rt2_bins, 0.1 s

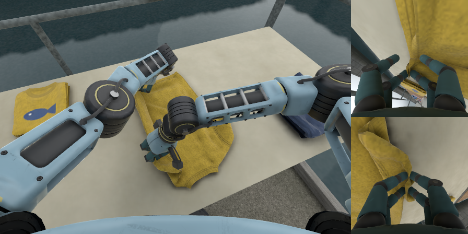R 314 75 70, -5 41 -91, -46 80 39, 0, tips 19 -10 130, 19 6 132, -19 2 130, -19 -14 130. L 639 165 47, 21 59 -78, -88 -24 -42, 40, tips 19 28 131, 19 -28 131, -19 -8 130, -19 9 130. Base. Head 0 57. Camera 124 0 581, 54 0 -84, 0 -100 0

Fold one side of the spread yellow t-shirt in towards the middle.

0 131 120 130 126 130 130 254 128 128 128 128 128 128 128 128 128 128 128 128 128 128 128 128 128 128 164 128 128 128 128 128 128 128 128 128 128 128 128 128 128 128 128 128
